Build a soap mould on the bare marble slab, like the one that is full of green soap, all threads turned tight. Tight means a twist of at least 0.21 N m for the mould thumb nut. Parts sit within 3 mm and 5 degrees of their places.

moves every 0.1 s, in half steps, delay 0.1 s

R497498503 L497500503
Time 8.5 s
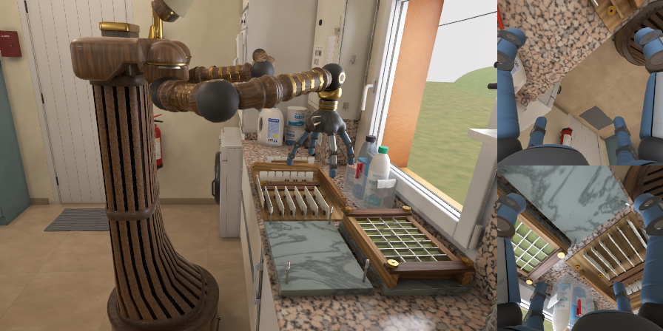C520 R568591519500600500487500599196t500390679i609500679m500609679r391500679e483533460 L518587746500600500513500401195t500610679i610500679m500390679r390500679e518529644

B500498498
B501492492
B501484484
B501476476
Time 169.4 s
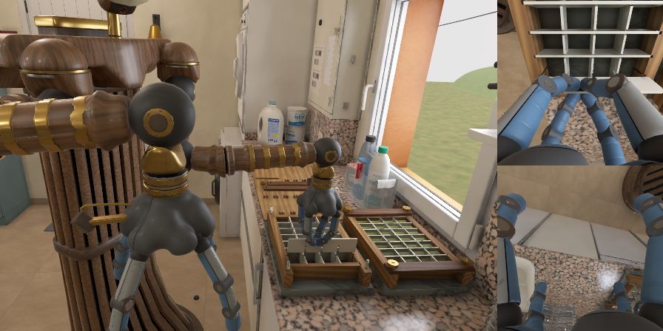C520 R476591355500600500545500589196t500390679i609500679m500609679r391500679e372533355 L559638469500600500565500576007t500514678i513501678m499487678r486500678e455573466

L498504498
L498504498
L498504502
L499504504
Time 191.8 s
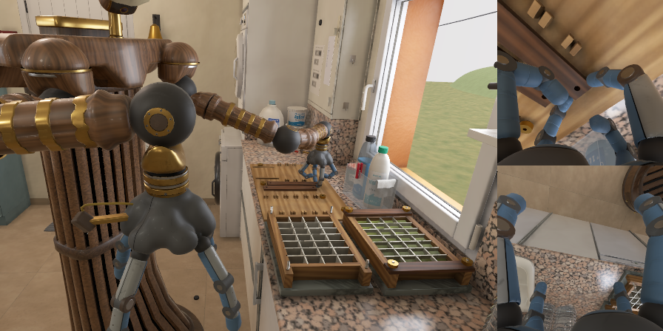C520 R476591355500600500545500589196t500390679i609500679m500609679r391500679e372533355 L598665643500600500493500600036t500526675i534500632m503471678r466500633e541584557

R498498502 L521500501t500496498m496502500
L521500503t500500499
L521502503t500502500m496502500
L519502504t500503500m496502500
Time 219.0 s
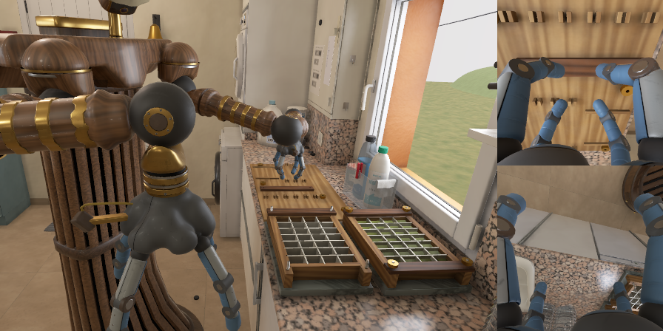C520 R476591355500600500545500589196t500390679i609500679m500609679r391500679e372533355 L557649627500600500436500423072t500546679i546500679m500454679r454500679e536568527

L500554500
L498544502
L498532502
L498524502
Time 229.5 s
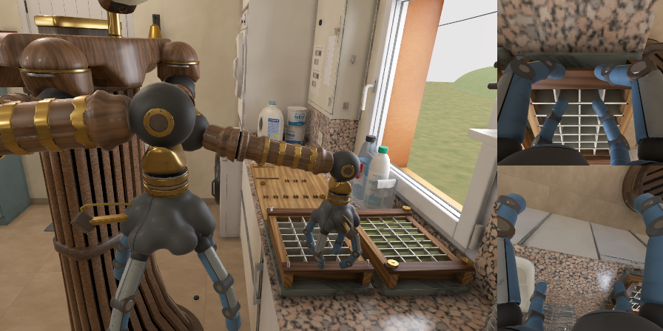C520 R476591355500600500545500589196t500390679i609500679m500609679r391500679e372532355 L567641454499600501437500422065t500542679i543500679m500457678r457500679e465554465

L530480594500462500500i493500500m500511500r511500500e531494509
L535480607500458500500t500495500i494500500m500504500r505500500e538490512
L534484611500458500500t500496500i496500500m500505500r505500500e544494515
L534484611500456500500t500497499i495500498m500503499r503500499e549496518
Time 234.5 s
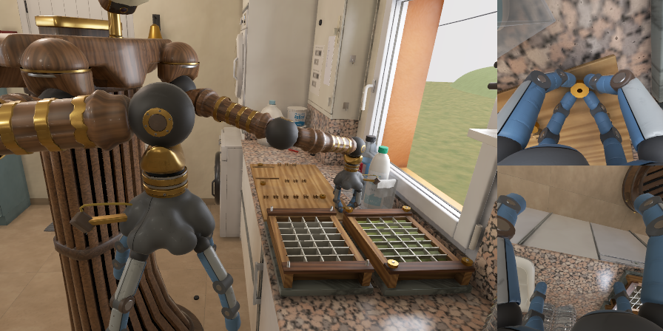C520 R476591355500600500545500589196t500390679i609500679m500609679r391500679e372533355 L615664574500600500551500414025t500522679i523500680m500477679r478500680e532567518

Lt500491495i486500492m500513493r514500492
L498498502i487500493
L498486502
L498468500500498500500
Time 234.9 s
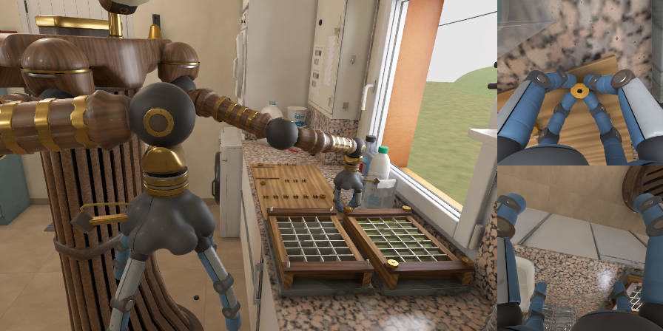C520 R476591355500600500545500589196t500390679i609500679m500609679r391500679e372533355 L615665574500600500551500414023t500521678i522500678m500478678r479500678e532568518

L493444495500488500500
L486426485500476500500e492458473
L471422462500450500500e477454452
L455430438500424500500e460454433
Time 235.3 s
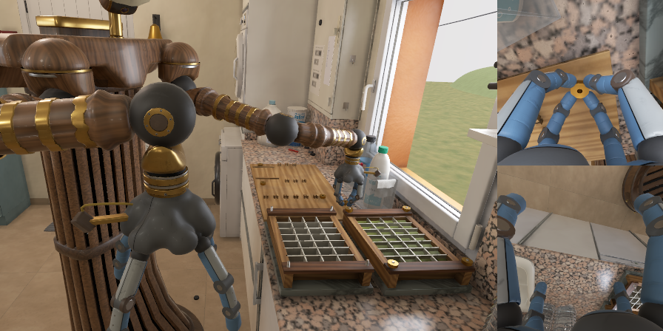C520 R476591355500600500545500589196t500390679i609500679m500609679r391500679e372533355 L614654572500600500558500419023t500521678i522500678m500478678r479500678e530561513

L446442424500414500500
L440452417500412502500
L440456415498410502500e439472432
L442458417498412502500e439468438
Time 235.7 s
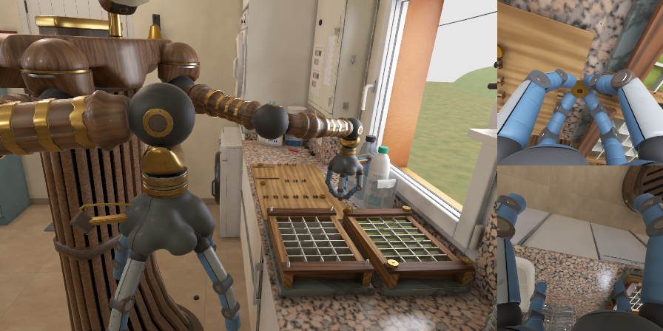C520 R476591355500600500545500589196t500390679i609500679m500609679r391500679e372533355 L603641557501600500594499467023t500521678i522500678m500478678r479500678e518553497

L446460424500422502500e435472441
L450470433500436502500e444480451
L465496455498462502500
L483518477500486502500r512501494
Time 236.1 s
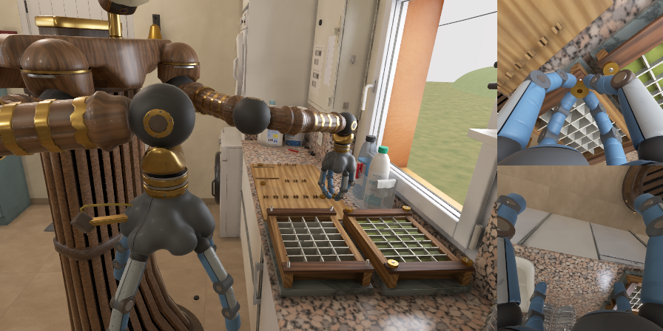C520 R476592355500600500545500589196t500390679i609500679m500609679r391500679e372533355 L591633540501600500597499525023t500521678i522500678m500478678r479500678e504546484

L495520495
L500508502498500502500
hold
hold
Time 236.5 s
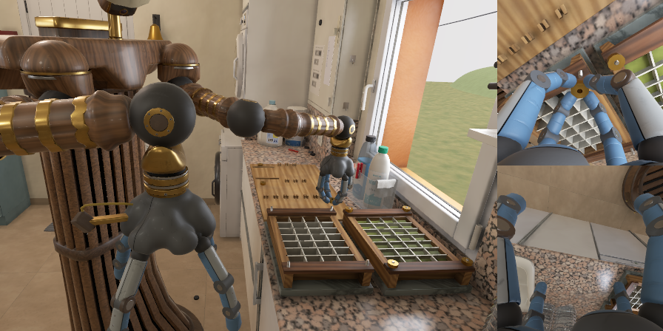C520 R476591355500600500545500589196t500390679i609500679m500609679r391500679e372533355 L589636536500600500595500531023t500521678i522500678m500479678r479500678e502548482

hold
hold
L502502508
L505508511
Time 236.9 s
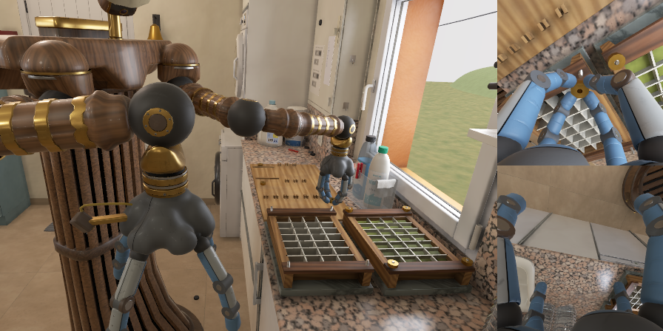C520 R476591355500600500545500589196t500390679i609500679m500609679r391500679e372533355 L588635536500600500595500531023t500521678i522500678m500479678r479500678e502547482

L505512511i487499494m499511495r512502494
L502514508
L499514504
L498512502
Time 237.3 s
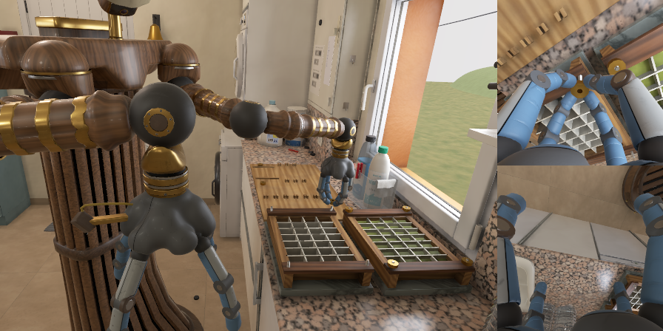C520 R476591355500600500545500589196t500390679i609500679m500609679r391500679e372533355 L590638538499600500595501531023t500521678i522500679m500478678r479500678e503549483

L498510502
L498508502
L498508502
L498508502
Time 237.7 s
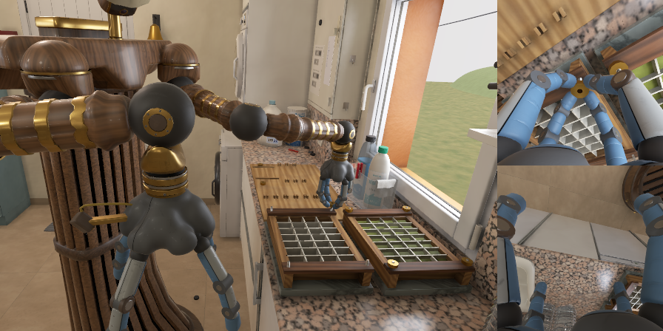C520 R476591355500600500545500589196t500390679i609500679m500609679r391500679e372533355 L590640538500600500595500531023t500521678i522500679m500479678r479500679e503551483

L498506502
hold
hold
hold
hold
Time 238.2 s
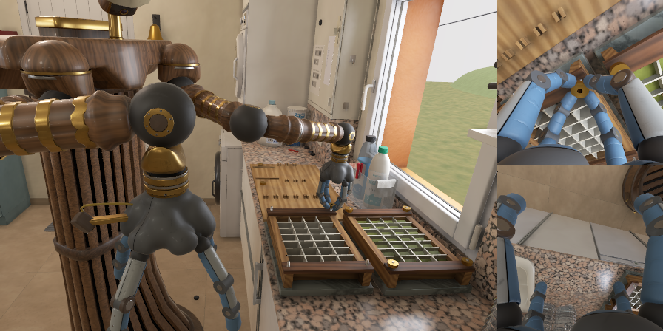C520 R476591355500600500545500589196t500390679i609500679m500609679r391500679e372533355 L589642538500600500595500531023t500521678i522500679m500479678r479501679e503552483

hold
L498496502
hold
Li487500493r513500494
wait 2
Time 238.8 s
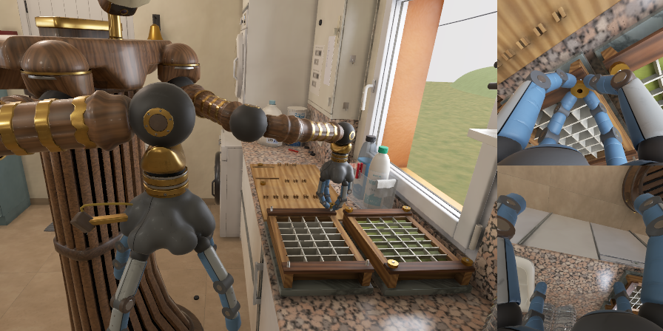C520 R476591355500600500545500589196t500390679i609500679m500609679r391500679e372533355 L589641538500600500595500531023t500521678i522500679m500479678r479500679e503552483

L498506502t500491495i486500492m500512493r514501492
L499512504
L499512504500506498500m500512494
L498508502500516498500e502502502
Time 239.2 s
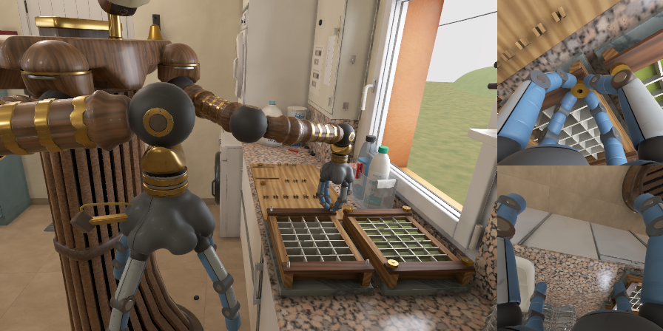C520 R476591355500600500545500589196t500390679i609500679m500609679r391500679e372533355 L589643538499600500595500531023t500521678i521500678m500479678r479500679e503553483

L498502502500548500500e502500502
L498498502500578500500
L498500502500574500500
L498500502500550500500
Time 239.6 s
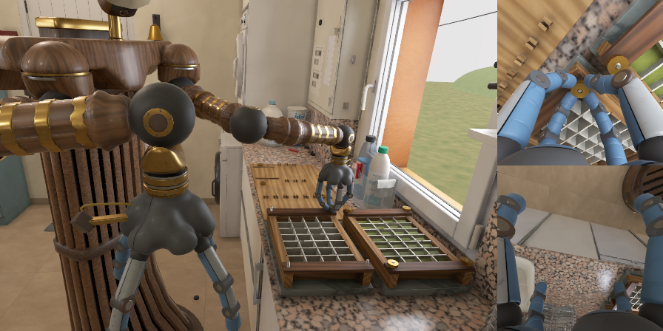C520 R476591355500600500545500589196t500390679i609500679m500609679r391500679e372534355 L590644538500600500600500497023t500521678i521500678m500479678r479500678e503553483

L498500502500536500500e503504503
L498500502500532500500
L499500504500530500500
L498498502500530500500
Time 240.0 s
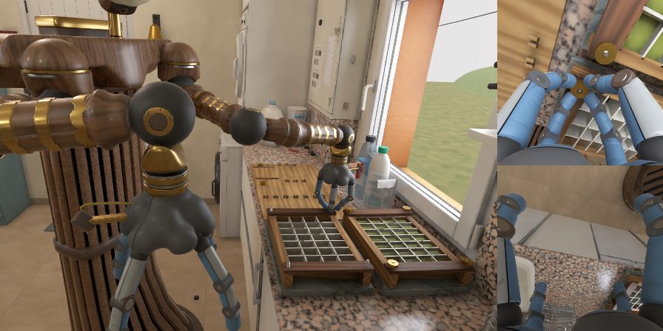C520 R476591355500600500545500589196t500390679i609500679m500609679r391500679e372533355 L590644538500600500594500465023t500521678i521500678m500479678r479500678e503554483

L498500502500532500500e502502502
L498500502498550500500
L498498502498576500500e502504502
L498500502500590500500
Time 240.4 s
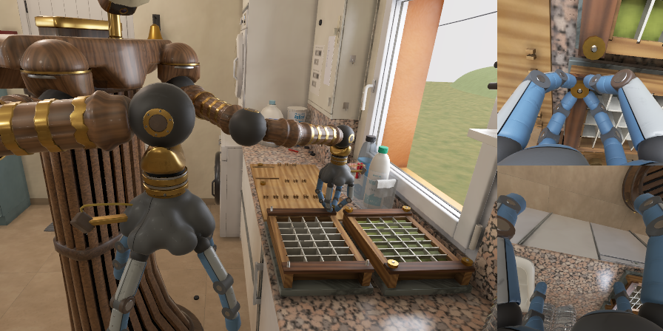C520 R476591355500600500545500589196t500390679i609500679m500609679r391500679e372533355 L590644538500600500580500440023t500521678i522500678m500479678r479500678e503555483

L498498502500594500500e500514502
L498498502500596500500
L499500504500596500500e500510502
L499498504498596500500
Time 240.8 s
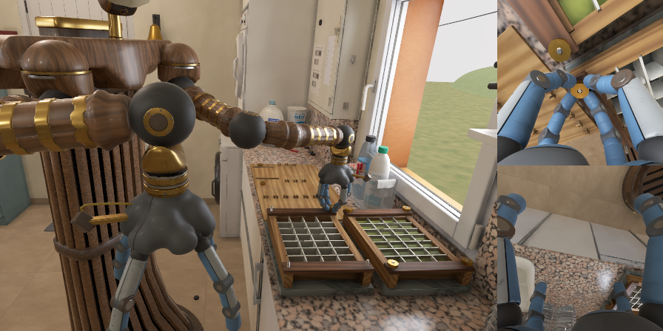C520 R476591355500600500545500589196t500390679i609500679m500609679r391500679e372533355 L589644538500600500522500402023t500521678i521500678m499478678r479500678e502557483

L499498504498596500500i486501493r514499493e503510503
L498498502500594500500
L498498502500594500500e500512502
L498498502498596500500
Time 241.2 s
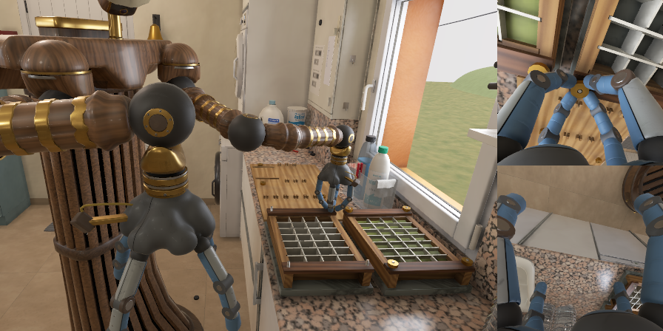C520 R476591355500600500545500589196t500390679i609500679m500609679r391500679e372533355 L589644538500600500452500412023t500521678i521500678m500478678r479500678e502559483

L498498502498596500500e500510502
L498498502500596500500
L498498502500596500500e500512502
L498498502500594500500
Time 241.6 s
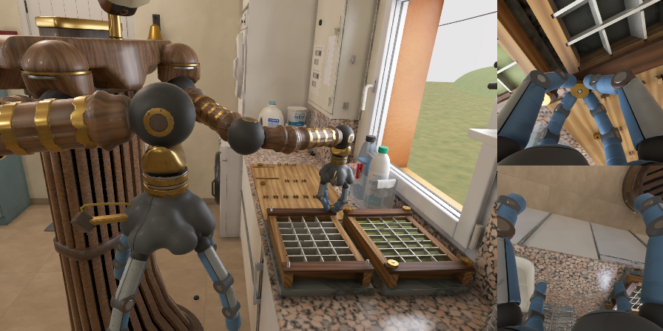C520 R476591355500600500545500589196t500390679i609500679m500609679r391500679e372533355 L589644538500600500406500467023t500521678i521500678m500478678r479500678e502562483

L498498502498594500500e501514504
L498498502498596500500
L498498502500596500500e501516504
L498498502500596500500
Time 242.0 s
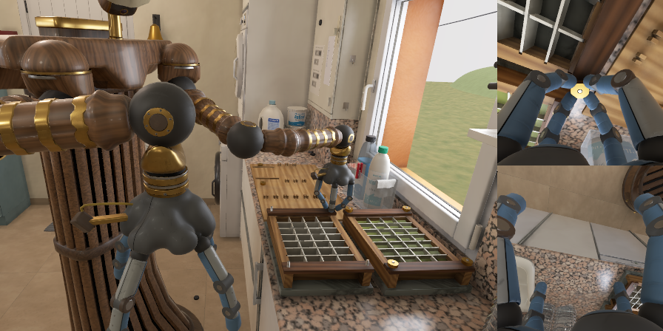C520 R476591355500600500545500589196t500390679i609500679m500609679r391500679e372533355 L589644538500600500407500537023t500521678i521500678m499478678r479500679e501565484

L498498502500596500500e501516504
L498498502500596500500
L498498502500594500500e499518504
L498498502500594500500
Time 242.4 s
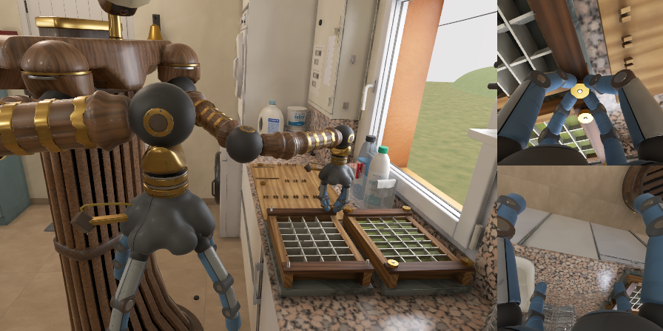C520 R476591355500600500545500589196t500390679i609500679m500609679r391500679e372533355 L590644538500600500456500590023t500521678i521500678m499479678r479500679e501569484

L498498502498596500500e501518506
L498498502498596500500
L498498502500586500500e499518504
L498498502500564500500
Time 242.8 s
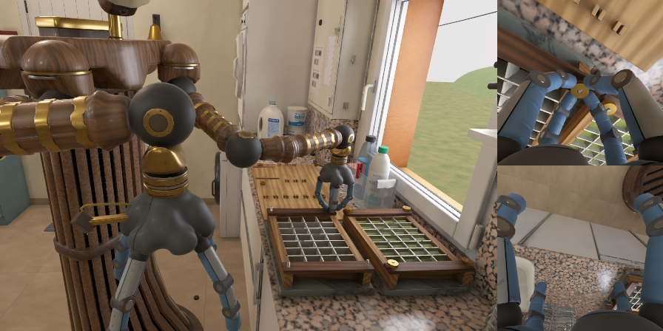C520 R476591355500600500545500589196t500390679i609500679m500609679r391500679e372533355 L590644538500600500526500597023t500521678i521500678m500479678r479500679e500573485

L497498503500540500500
Lm501512494r515501492
hold
hold
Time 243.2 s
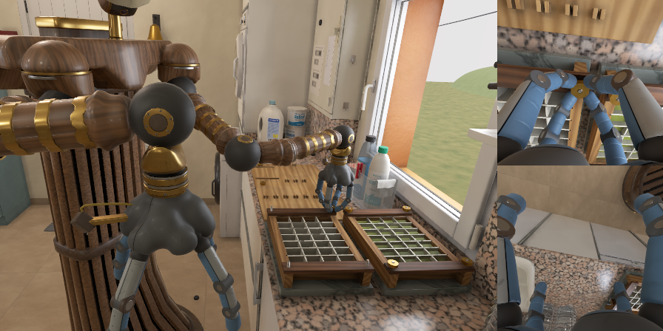C520 R476591355500600500545500589196t500390679i609500679m500609679r391500679e372533355 L590644538500600500556500583023t500521678i521500678m500479678r479500679e500575485

Lt500495498i492500496m500507497r508500496
L498496502500496500500t500499500i499500500m500501500r501500500
L498496502500492500500t500501500i501500500m500499500r499500500
L498498502500484500500t500501500i501500500m500498500r499500500
L498498502500460500500t500502499i502500499m500498499r498500499e504486499
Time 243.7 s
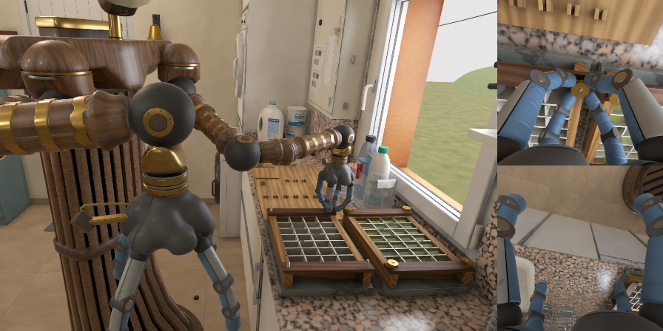C520 R476591355500600500545500589196t500390679i609500679m500609679r391500679e372533355 L590644538500600500553500585026t500523679i523501679m500477679r477500679e500575485

L498498502500434500500t500502499i503500499m500497499r498500499
L499500504500416500500t500503499m500497500r497500499e503482497
L499500504500408500500
L498498502500406500500t500501500e506480499
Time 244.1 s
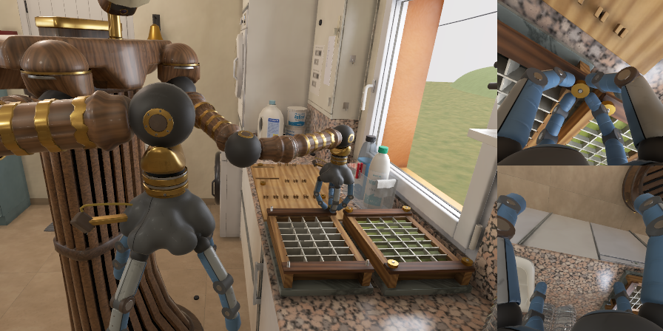C520 R476591355500600500545500589196t500390679i609500679m500609679r391500679e372533355 L589644538500600500503500600031t500526678i525501678m500475678r475500678e500572485

L498498502500404500500i501500501r498500501
L498500502500404500500t500501501i501500501m500499501e506480499
L499500504500404500500i502499501
L501498504500406500500m500499500e504482499
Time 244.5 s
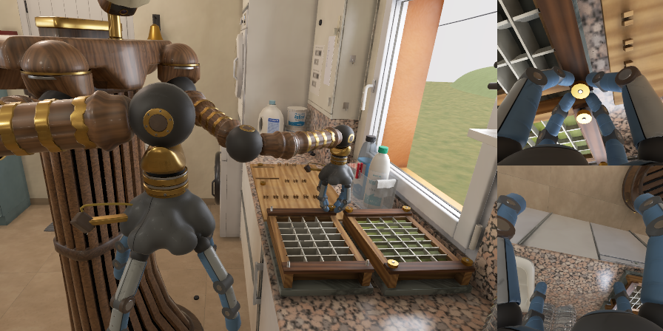C520 R476591355500600500545500589196t500390679i609500679m500609679r391500679e372533355 L589644538500600500436500577034t500527678i527501679m500473679r473500679e501567484

L498498502500406500500m500499500
L498498502500404500500e504488501
L499500504500404500500
L498498502500406498500e504482499
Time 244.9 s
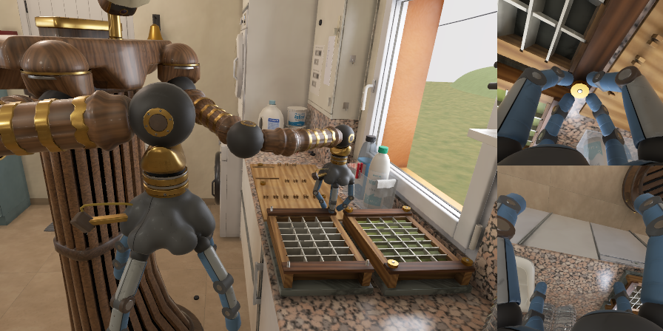C520 R476591355500600500545500589196t500390679i609500679m500609679r391500679e372533355 L589644538500600500401500515035t500527679i528500679m500473679r473500679e501564484

L498500502500406500500
L498498502500404500500
L499500504500404500500e504488501
L498498502500404500500
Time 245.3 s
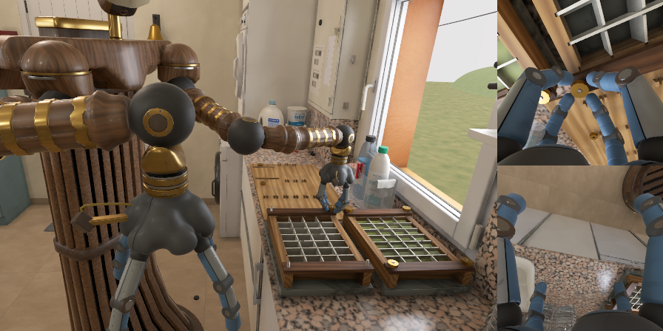C520 R476591355500600500545500589196t500390679i609500679m500609679r391500679e372533355 L589644538500600500416500446035t500527679i528500679m500473679r473500679e502561483

L498498502500406500500
L498500502500406500500e502492502
L498500502500404498500
L501498504500404498500e504486501
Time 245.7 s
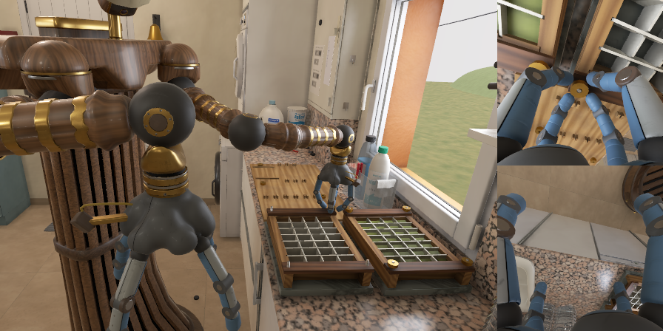C520 R476591355500600500545500589196t500390679i609500679m500609679r391500679e372533355 L589644538500600500473500404035t500527679i528500679m500473679r473500679e502558483

L499500504500406500500
L498498502500406500500
L498498502500404500500e502492502
L498498502500404500500
